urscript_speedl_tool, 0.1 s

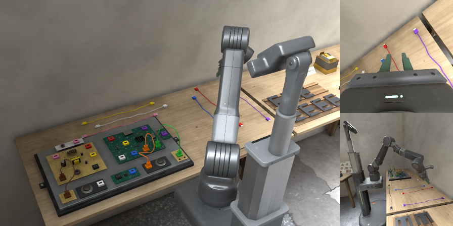R 282 1071 1726, -32 82 48, 94 32 7, 30. Base. Camera 1206, 1 61 80, 100 -2 0

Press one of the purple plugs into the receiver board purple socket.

speedl(in_tool([0.114, 0.119, 0.134, -0.11, 0.26, -0.64]), a=5)
rq_move(186)
set_base([0.000, 0.000, 0.00])
